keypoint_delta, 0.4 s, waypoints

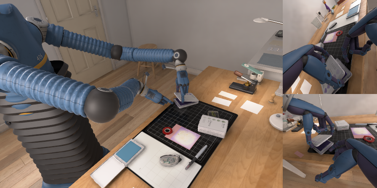R 68 702 943, 54 68 49, 61 8 -78, 64, tips 15 -14 142, 15 95 142, 7 34 80, -9 31 70. L 152 671 912, -6 100 -6, -10 6 99, 62, tips 15 12 141, 14 -96 142, 6 -34 73, -9 -33 64. Camera 731, -7 57 82, 99 12 0

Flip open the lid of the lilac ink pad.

R535436466473534469467522506t500511502i500490500m500500500r500500500 L523451522512504460516492492t500496501i500505500m500500500r500500500
